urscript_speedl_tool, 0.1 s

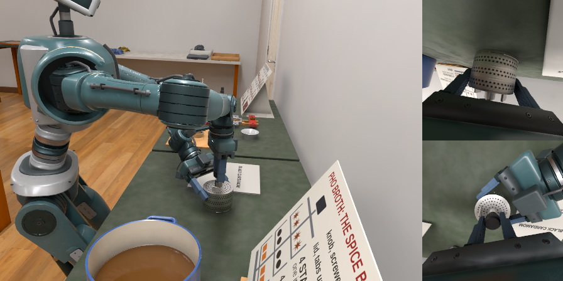R 41 426 844, 0 100 -1, -26 1 96, 31. L 38 483 847, 58 50 -64, 74 -1 67, 88. Base. Camera 531, 2 36 93, 100 -4 0

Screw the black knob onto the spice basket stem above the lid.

speedl(in_tool([0.000, 0.000, 0.000, -0.01, 0.00, 2.18]), a=5) # right
rq_move(203) # right
speedl(in_tool([0.000, 0.000, 0.000, 0.00, 0.00, 0.00]), a=5) # left
rq_move(70) # left
set_base([0.000, 0.000, 0.00])
